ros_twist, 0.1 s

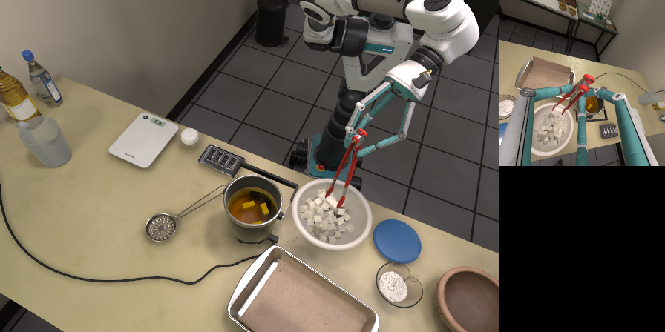R 718 -117 443, 59 -49 -65, -64 -77 0, 11, tips 0 -26 198, 4 2 198, -4 3 200. Base. Camera 1233 -253 1040, -57 -9 -82, -20 98 3

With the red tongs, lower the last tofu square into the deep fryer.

twist: {linear: {x: -0.007, y: -0.238, z: 0.022}, angular: {x: 0.01, y: 0.00, z: -0.45}}
gripper: {position: 0.020}
thumb: {thumb_x: 0.000, thumb_y: 0.000, thumb_z: 0.000}
index: {index_x: 0.000, index_y: 0.000, index_z: 0.000}
middle: {middle_x: 0.000, middle_y: 0.000, middle_z: 0.000}
cmd_vel: {linear: {x: 0.000, y: 0.000}, angular: {z: 0.00}}
